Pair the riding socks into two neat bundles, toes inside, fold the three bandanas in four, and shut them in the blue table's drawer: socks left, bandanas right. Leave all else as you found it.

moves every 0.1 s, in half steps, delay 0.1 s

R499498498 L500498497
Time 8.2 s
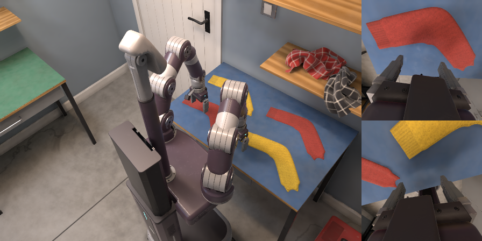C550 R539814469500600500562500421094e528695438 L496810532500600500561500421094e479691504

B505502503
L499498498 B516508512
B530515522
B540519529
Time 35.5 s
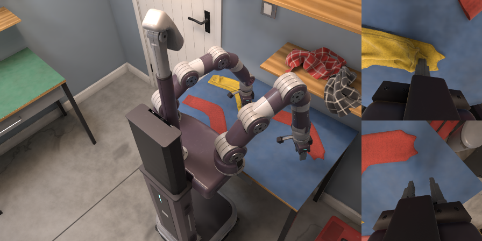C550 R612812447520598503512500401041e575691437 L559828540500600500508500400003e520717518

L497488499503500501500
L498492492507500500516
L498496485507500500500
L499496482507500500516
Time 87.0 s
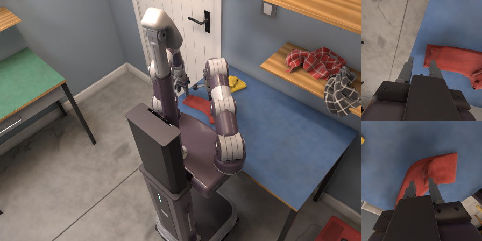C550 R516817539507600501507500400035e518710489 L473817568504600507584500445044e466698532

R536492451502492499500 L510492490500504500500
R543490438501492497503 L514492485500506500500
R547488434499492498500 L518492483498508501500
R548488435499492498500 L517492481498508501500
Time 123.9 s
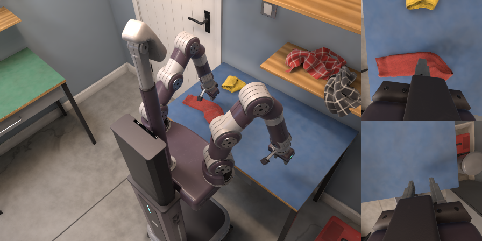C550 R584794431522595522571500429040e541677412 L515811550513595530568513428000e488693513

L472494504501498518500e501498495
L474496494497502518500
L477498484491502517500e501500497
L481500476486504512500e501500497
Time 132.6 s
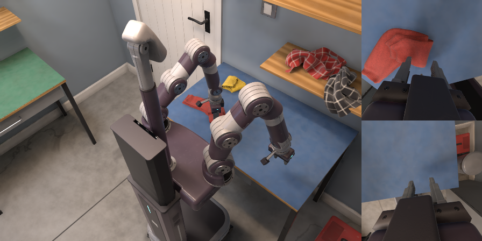C550 R584794431522595522571500429040e541677412 L517820523499600508510508401053e498697505

L498508501
L498514501
L498518501500500500503
L497516502
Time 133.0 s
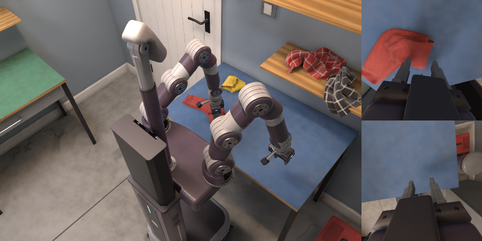C550 R584794431522595522571500429040e541677412 L517823523499600508510508401056e499700506

L497514502500500500496
L497510499
L497506499
L498502501
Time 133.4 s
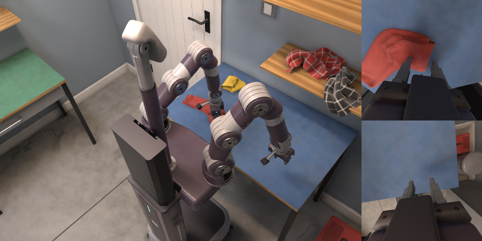C550 R584794431522595522571500429040e541677412 L516826523499600508510508401052e501702507

hold
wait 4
L499500498
L497504499
L498506501
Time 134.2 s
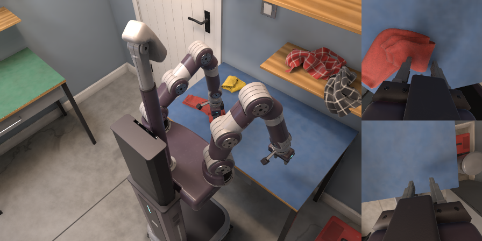C550 R584794431522595522571500429040e541677412 L516826523499600508510508401052e501702508

L498506501
L497506499
L497506499
L497506499
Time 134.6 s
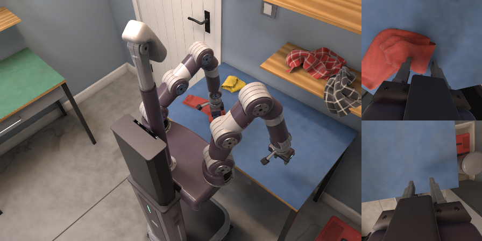C550 R584794431522595522571500429040e541677412 L516828523499600508510508401052e501703508

L498508501
L498508501
hold
hold
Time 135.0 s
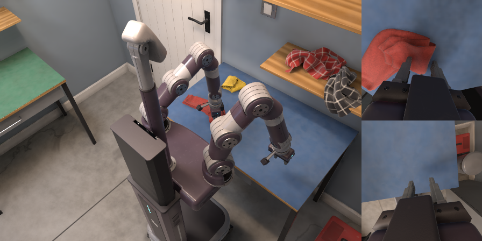C550 R584794431522595522571500429040e541677412 L517828523499600508510508401052e502704508

hold
hold
hold
L497506502499500498493
L496508505
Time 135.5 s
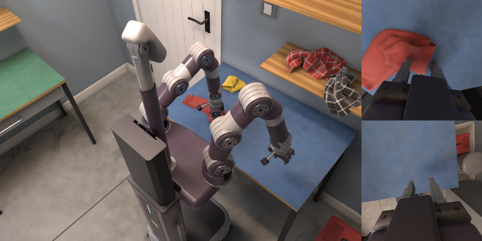C550 R584794431522595522571500429040e541677412 L517828523499600508510508401051e502704508

L496508505498500501494
L496506505
L496508505498502501490
L496508505499502498490
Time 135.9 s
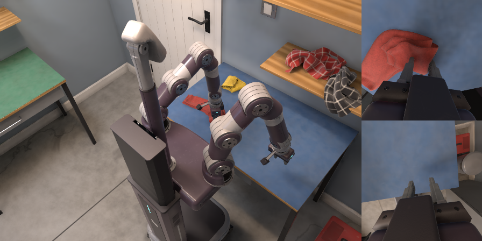C550 R584794431522595522571500429040e541677412 L516828525499600509510509401031e501704509

L498508504497500499495
L497508506
L496508505498500501492
L497508506
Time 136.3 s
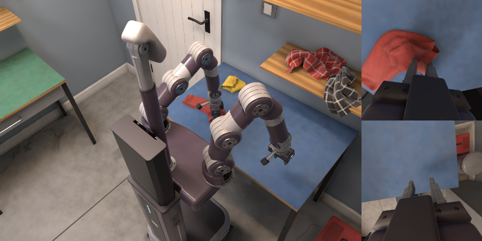C550 R584794431522595522571500429040e541677412 L516828526499600508510508401019e501704510

L497508506500500500492
L496508509
L497506511497502499493
L496506514
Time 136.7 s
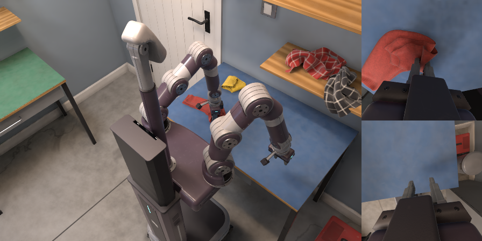C550 R584794431522595522571500429040e541677412 L516828526499600508511508401010e500704511

L498506517500500500495
L499506519503500501495
L500506521
L500504521
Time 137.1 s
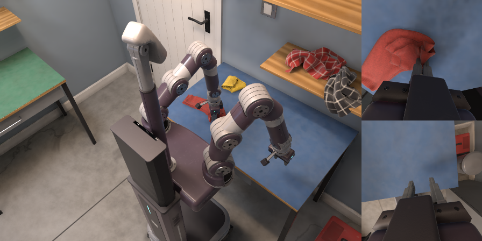C550 R584794430522595522571500429040e541677412 L516828527500600508511508401007e500704511

hold
L502502520
hold
hold
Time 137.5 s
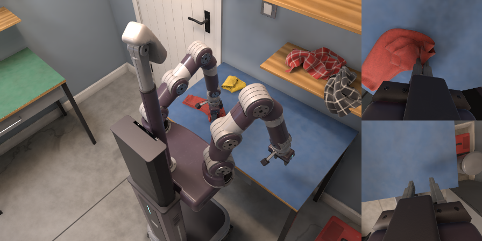C550 R584794431522595522571500429040e541677412 L515828527500600507511507401007e500704511

hold
hold
L503498521
L503492521
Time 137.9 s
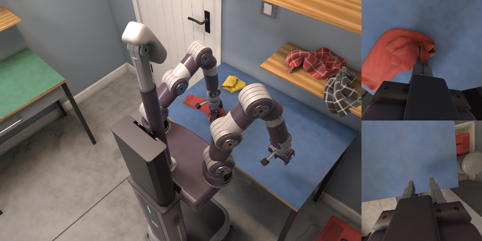C550 R584794431522595522571500429040e541677412 L515828527500600507511507401007e500704512

L503486521500500500500
L506478522501498497500
L507472524500494496500
L507468528499490494500
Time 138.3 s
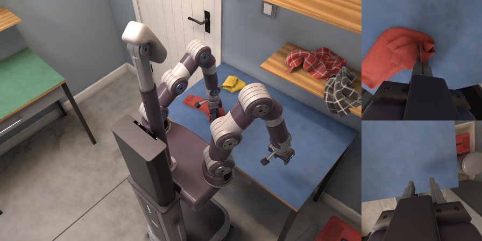C550 R584794431522595522571500429040e541677412 L514826526500600503516503401007e498703512

L507468533500490493500
L507468535502490492500
L506472534503494494500
L506474534506498494500
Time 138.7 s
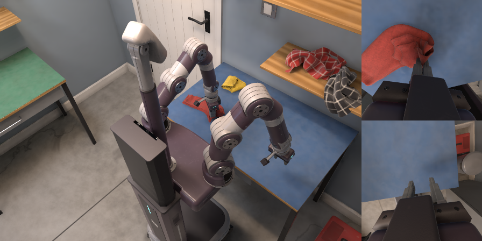C550 R584794431522595522571500429040e541677412 L514824528503600499524498403007e495701514

L506478531507500496500
hold
hold
hold
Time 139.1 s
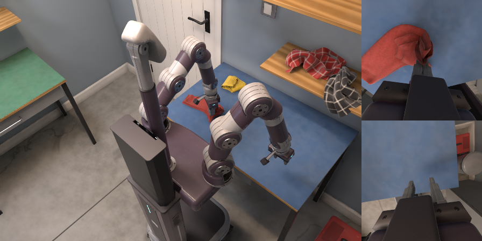C550 R584794431522595522571500429040e541677412 L513822529503600498525498403006e494700514

hold
hold
L507486517
L507486512508502498500
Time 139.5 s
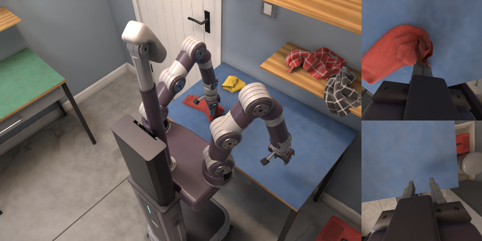C550 R584794431522595522571500429040e541677412 L513822529503600499525498403006e494700514

L507486505508504498500
L505488501508506498500
L503488498508506498500
L503490494506504499500
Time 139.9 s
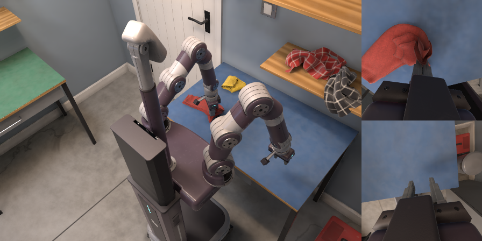C550 R584794431522595522571500429040e541677412 L513822527502600501522501402006e495699512

L501490490504504500500
L499492491503504501500
L500494493503504501500
L500494496
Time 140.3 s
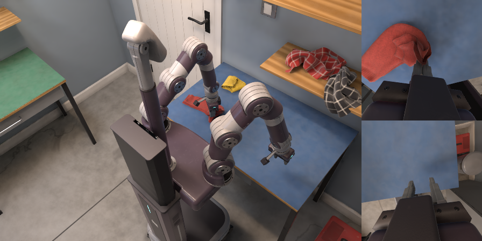C550 R584794431522595522571500429040e541677412 L513821525501600503519503402006e495698510

hold
hold
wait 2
L499494498
L498490497
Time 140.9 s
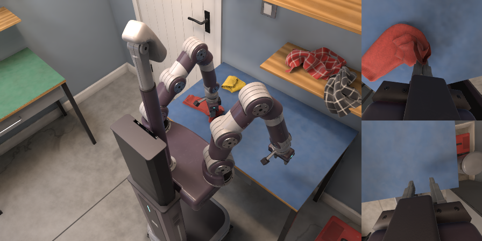C550 R584794431522595522571500429040e541677412 L514821524501600503519503402006e495697509

L496488498
L497486499
L499486498
L499486498
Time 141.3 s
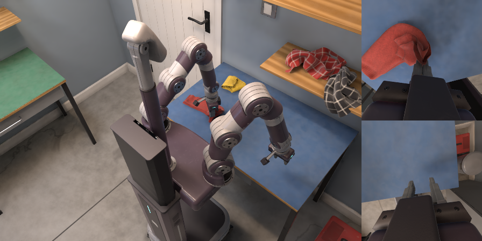C550 R584794431522595522571500429040e541677412 L513819524501600503519503402006e494696508

L499484498
L500482500
L500482500
L500482500
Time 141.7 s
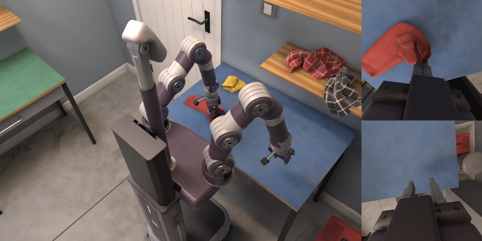C550 R584794431522595522571500429040e541677412 L513818523501600503519503402006e493695507

L500480500
L500480500
L503482501
L504484502
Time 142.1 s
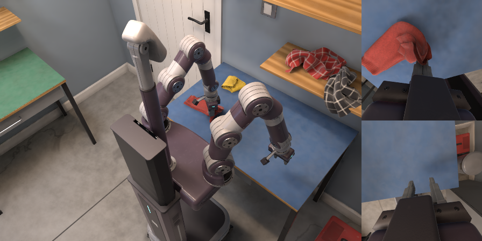C550 R584794431522595522571500429040e541677412 L512816522500600502519502402006e493693506

hold
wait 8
L501488497
L498490492
L496492489
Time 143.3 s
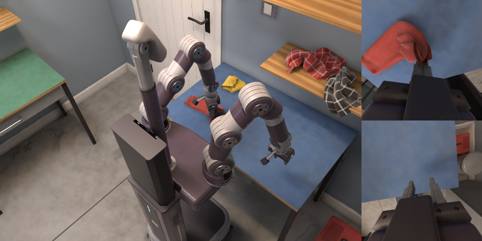C550 R584794431522595522571500429040e541677412 L511816521500600503519503402006e493693506

L495496487
L492498486
L492498486
hold
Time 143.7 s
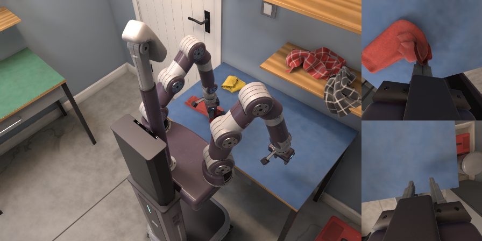C550 R584794431522595522571500429040e541677412 L511817519501600503519503402006e493693505

L495496496
hold
hold
hold
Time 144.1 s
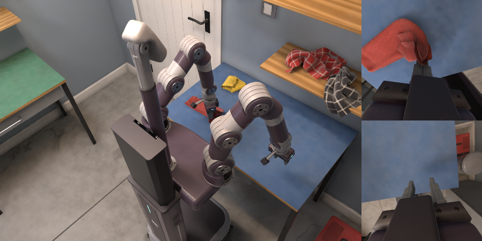C550 R584794431522595522571500429040e541677412 L510817518501600503519503402006e493693505

L499494498
L499490498
L499486498
L497486499
L498486501
